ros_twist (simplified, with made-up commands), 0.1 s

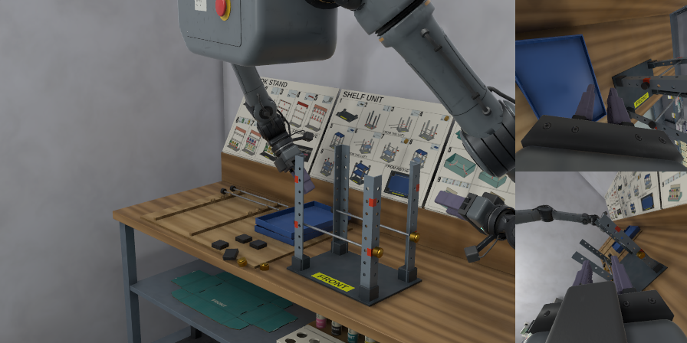R 425 -66 266, -5 100 -1, 77 3 -63, 38. L 428 492 145, 28 -54 -80, -30 -84 46, 26. Base. Camera -593 -1095 754, 46 84 -28, 88 -48 -1

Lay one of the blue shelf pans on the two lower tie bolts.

right_twist: {linear: {x: 0.000, y: 0.000, z: 0.000}, angular: {x: 0.00, y: 0.00, z: 0.00}}
right_gripper: {position: 0.038}
left_twist: {linear: {x: 0.003, y: -0.053, z: -0.059}, angular: {x: 0.51, y: 0.82, z: 0.63}}
left_gripper: {position: 0.025}
cmd_vel: {linear: {x: 0.000, y: 0.000}, angular: {z: 0.00}}
